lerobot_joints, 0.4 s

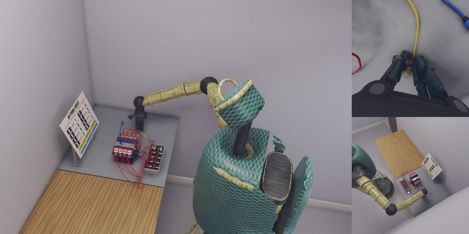R joints 82 64 73 82 89 65 -15, 755 -563 19, 1 0 -100, 56 -83 0, 26. Torso joints 752. Base. Camera 56 934 1534, 21 -73 -65, -94 -34 8
{"j1.pos": 81.6, "j2.pos": 63.5, "j3.pos": 73.1, "j4.pos": 82.0, "j5.pos": 89.4, "j6.pos": 64.7, "j7.pos": -14.9, "grip.pos": 23, "t1.pos": 752.5, "forward.pos": 0.0, "left.pos": 0.0, "turn_left.pos": 0.0}

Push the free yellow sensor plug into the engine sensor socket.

{"j1.pos": 81.4, "j2.pos": 63.5, "j3.pos": 73.1, "j4.pos": 82.0, "j5.pos": 89.4, "j6.pos": 64.5, "j7.pos": -14.9, "grip.pos": 0, "t1.pos": 752.3, "forward.pos": 0.0, "left.pos": 0.0, "turn_left.pos": 0.0}
